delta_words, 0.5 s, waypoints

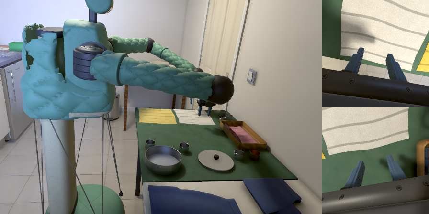R 334 559 1380, 0 99 14, 99 -2 13, 50. L 308 560 1597, 4 99 -14, -99 2 -14, 50. Base. Camera 646, 3 36 93, 100 -9 0

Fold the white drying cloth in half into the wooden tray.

R left 24 down 59 away 34 tipleft 1 L left 24 down 59 away 33 tipleft 1 B500500500
